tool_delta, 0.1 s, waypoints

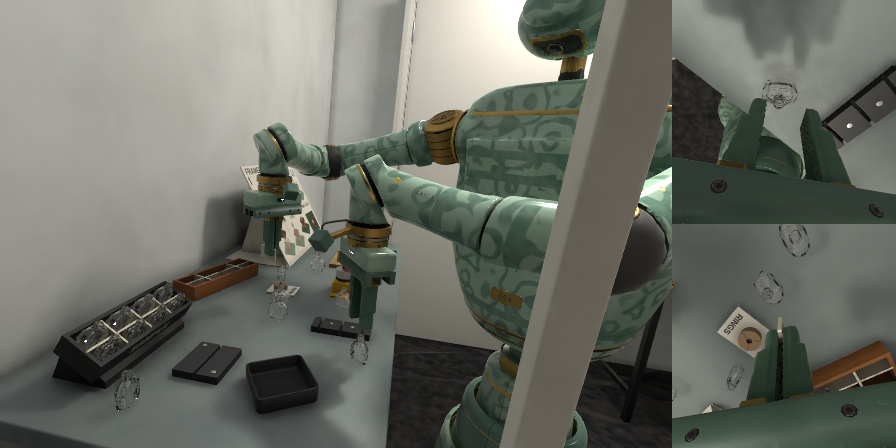R -116 221 737, 0 100 0, -72 0 -69, 2. L 59 264 547, 1 100 0, -34 0 94, 30. Base. Camera 343, 2 21 98, 100 -8 0

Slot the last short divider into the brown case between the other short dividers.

R465507499500500579498 L500500500 B500500501
